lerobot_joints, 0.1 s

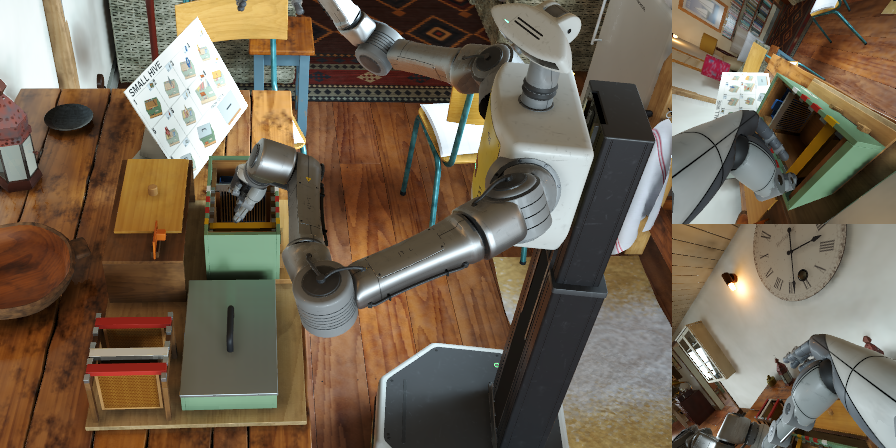R joints 51 49 7 87 -77 77 -142, 604 -224 571, -16 92 -37, 96 23 18, 104, tips 9 -10 133, 25 112 135, 7 113 135, -11 113 131. L joints 65 46 -64 117 56 -64 -5, 638 43 205, 39 18 -90, -15 98 13, 11, tips 16 -32 134, 17 -70 136, 7 -48 69, -11 -46 62. Torso joints 716. Base. Camera 381 1365 1379, 2 -75 -67, -99 -9 6
{"right_j1.pos": 50.8, "right_j2.pos": 49.1, "right_j3.pos": 6.8, "right_j4.pos": 87.4, "right_j5.pos": -76.7, "right_j6.pos": 77.0, "right_j7.pos": -141.9, "right_grip.pos": 100, "right_thumb_x.pos": 8.8, "right_thumb_y.pos": -10.0, "right_thumb_z.pos": 133.1, "right_index_x.pos": 24.9, "right_index_y.pos": 112.2, "right_index_z.pos": 134.9, "right_middle_x.pos": 6.5, "right_middle_y.pos": 112.7, "right_middle_z.pos": 135.3, "right_ring_x.pos": -11.4, "right_ring_y.pos": 113.1, "right_ring_z.pos": 131.3, "left_j1.pos": 65.1, "left_j2.pos": 45.8, "left_j3.pos": -64.1, "left_j4.pos": 117.3, "left_j5.pos": 56.2, "left_j6.pos": -63.6, "left_j7.pos": -4.9, "left_grip.pos": 10, "left_thumb_x.pos": 15.5, "left_thumb_y.pos": -31.8, "left_thumb_z.pos": 133.6, "left_index_x.pos": 16.8, "left_index_y.pos": -69.5, "left_index_z.pos": 135.6, "left_middle_x.pos": 7.3, "left_middle_y.pos": -48.2, "left_middle_z.pos": 69.3, "left_ring_x.pos": -11.5, "left_ring_y.pos": -46.1, "left_ring_z.pos": 61.6, "t1.pos": 716.1, "forward.pos": 0.0, "left.pos": 0.0, "turn_left.pos": 0.0}

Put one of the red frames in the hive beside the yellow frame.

{"right_j1.pos": 50.9, "right_j2.pos": 49.1, "right_j3.pos": 6.8, "right_j4.pos": 87.3, "right_j5.pos": -76.7, "right_j6.pos": 77.0, "right_j7.pos": -141.9, "right_grip.pos": 100, "right_thumb_x.pos": 8.8, "right_thumb_y.pos": -9.9, "right_thumb_z.pos": 133.1, "right_index_x.pos": 24.9, "right_index_y.pos": 112.2, "right_index_z.pos": 134.9, "right_middle_x.pos": 6.5, "right_middle_y.pos": 112.7, "right_middle_z.pos": 135.4, "right_ring_x.pos": -11.4, "right_ring_y.pos": 113.0, "right_ring_z.pos": 131.4, "left_j1.pos": 64.8, "left_j2.pos": 51.4, "left_j3.pos": -61.2, "left_j4.pos": 115.0, "left_j5.pos": 63.4, "left_j6.pos": -59.8, "left_j7.pos": -12.3, "left_grip.pos": 11, "left_thumb_x.pos": 15.8, "left_thumb_y.pos": -31.6, "left_thumb_z.pos": 133.9, "left_index_x.pos": 16.7, "left_index_y.pos": -68.8, "left_index_z.pos": 135.6, "left_middle_x.pos": 7.3, "left_middle_y.pos": -47.4, "left_middle_z.pos": 74.8, "left_ring_x.pos": -11.0, "left_ring_y.pos": -45.0, "left_ring_z.pos": 67.7, "t1.pos": 716.0, "forward.pos": -0.1, "left.pos": 0.2, "turn_left.pos": 0.0}
